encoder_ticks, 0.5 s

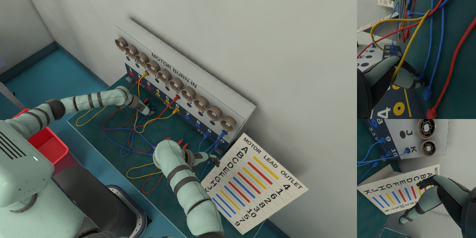R joints 126 73 -114 128 -151 111 -140, 459 -298 285, -10 -56 -82, 98 -18 0, 81, tips 13 -10 103, 18 89 104, 3 90 105. L joints 43 35 -37 79 81 -50 -63, 602 133 13, 58 1 -82, -1 100 0, 3, tips 13 -28 105, 13 -50 107, 5 -37 63. Torso joints 227. Base. Camera 230 -334 1075, 36 27 -89, 66 -75 4
3486,2883,751,3510,335,3315,460,81,13,-10,103,18,89,104,3,90,105,2541,2448,1626,2942,2968,1476,1332,3,13,-28,105,13,-50,107,5,-37,63,227,0,0,2048

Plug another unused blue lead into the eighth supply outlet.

3486,2883,751,3510,334,3315,461,81,13,-10,103,18,89,104,3,90,105,2554,2471,1629,2984,2970,1447,1384,0,14,-44,100,16,-32,101,5,-37,57,227,0,0,2048
